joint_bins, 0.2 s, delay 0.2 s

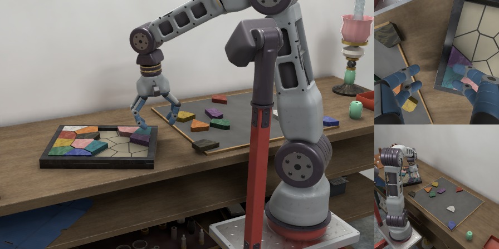R joints -38 9 110 -4 65 -37, 670 257 68, -2 -9 -100, 23 97 -9, 62, tips 19 -39 140, 18 39 139, -18 40 140, -18 -39 140. Torso joints 176. Camera -587 785 620, 83 -41 -38, -44 -90 1

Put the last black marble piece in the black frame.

131 117 141 131 123 153 124 128 128 128 128 128 128 128 128 128 128 128 128 128
